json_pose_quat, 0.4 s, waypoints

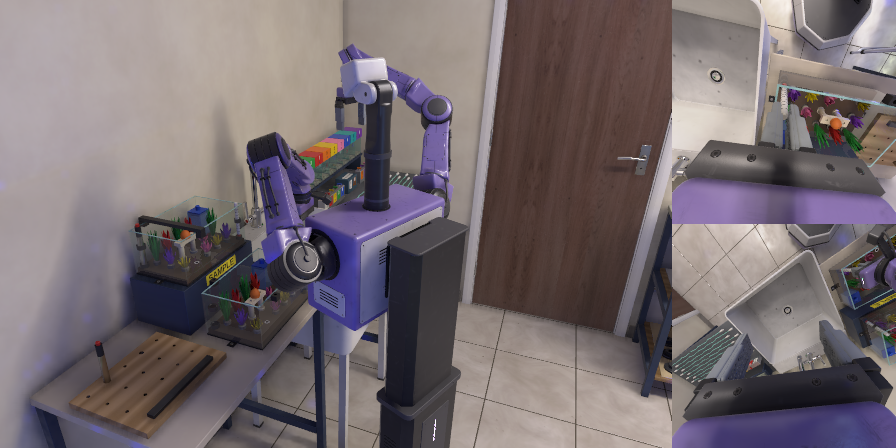R 474 -347 538, 0 0 -100, 0 100 0, 94. L 442 -87 221, 0 0 -100, -38 92 0, 11. Base. Camera -699 858 929, 66 -63 -41, -70 -72 -1
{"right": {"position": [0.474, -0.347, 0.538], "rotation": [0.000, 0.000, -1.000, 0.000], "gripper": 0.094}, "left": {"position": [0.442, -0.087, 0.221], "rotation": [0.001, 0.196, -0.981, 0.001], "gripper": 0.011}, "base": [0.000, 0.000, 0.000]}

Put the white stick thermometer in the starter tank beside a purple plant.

{"right": {"position": [0.473, -0.347, 0.538]}, "left": {"position": [0.442, -0.087, 0.210], "gripper": 0.008}}
